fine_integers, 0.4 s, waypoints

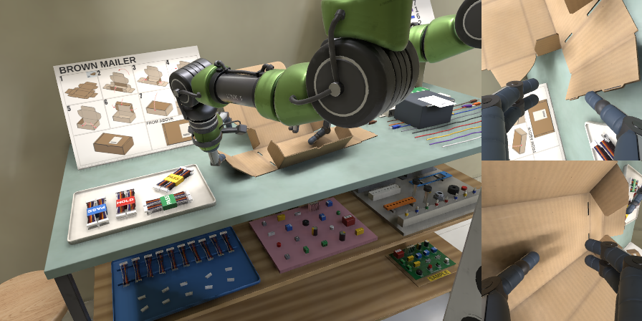R 498 35 43, -2 69 -73, -3 73 69, 59, tips 0 -38 145, 12 38 146, -12 38 146. L 478 276 83, 68 -43 -59, -49 34 -81, 61, tips 0 40 145, 12 -38 146, -12 -38 146. Base. Camera -289 479 443, 84 -27 -47, -34 -94 -8
49825,3493,4331,533,-29129,-11566,5936,0,-3849,14520,1151,3817,14624,-1151,3777,14625,47792,27649,8322,-11613,21743,-10856,6061,0,3980,14506,1152,-3794,14645,-1151,-3788,14642,0,0,0

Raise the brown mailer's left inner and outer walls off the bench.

49573,3414,3264,536,-29015,-11725,8980,0,-6871,14218,1152,3849,14627,-1152,3851,14627,48038,24552,9503,-11715,21702,-11089,5795,0,3680,14606,1151,-3828,14648,-1151,-3821,14646,0,-24,-4
